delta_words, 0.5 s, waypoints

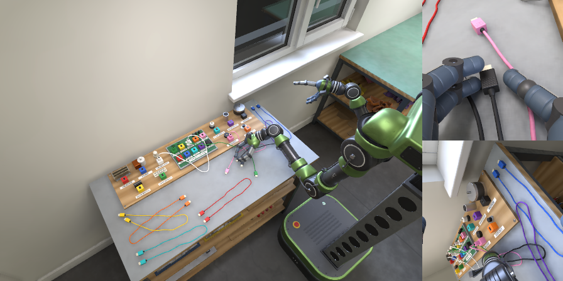R 480 971 1065, -70 62 36, 63 77 -11, 126, tips 0 -75 145, 12 74 146, -12 74 146. L 130 1178 787, -66 43 -62, -58 24 78, 19, tips 0 19 146, 12 -16 146, -12 -18 147. Base. Camera 1995, -1 79 61, 100 2 0

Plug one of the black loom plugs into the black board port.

R left 1t500500500i500500500m500499500 L down 1 away 1 close 12t500493500i500505500m500505500 B500499500
